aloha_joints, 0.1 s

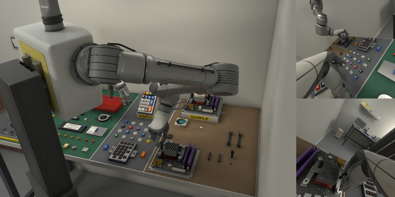R joints 64 45 -99 122 96 -76 -109, 339 -177 67, -2 0 -100, -97 -25 2, 5, tips 17 35 122, 19 64 123, 7 49 68, -11 47 60. L joints 27 72 -65 140 58 -42 -11, 379 192 133, 0 0 -100, -14 99 0, 104, tips 9 10 133, 25 -112 135, 7 -113 135, -11 -113 131. Torso joints 906. Base. Camera -307 -903 880, 54 67 -51, 75 -66 -7
[0.471, 1.255, -1.129, 2.435, 1.004, -0.730, -0.196, 1.00, 0.009, 0.010, 0.133, 0.025, -0.112, 0.135, 0.007, -0.113, 0.135, -0.011, -0.113, 0.131, 1.113, 0.790, -1.725, 2.137, 1.669, -1.334, -1.901, 0.05, 0.017, 0.035, 0.122, 0.019, 0.064, 0.123, 0.007, 0.049, 0.068, -0.011, 0.047, 0.060, 0.906, 0.000, 0.000, 0.000]

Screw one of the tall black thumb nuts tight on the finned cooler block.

[0.471, 1.257, -1.128, 2.438, 1.005, -0.730, -0.194, 1.00, 0.009, 0.010, 0.133, 0.025, -0.112, 0.135, 0.007, -0.113, 0.135, -0.011, -0.113, 0.131, 1.196, 0.654, -1.856, 2.189, 1.531, -1.504, -2.141, 0.04, 0.017, 0.036, 0.122, 0.019, 0.065, 0.123, 0.007, 0.048, 0.068, -0.011, 0.047, 0.060, 0.905, 0.000, 0.000, 0.000]
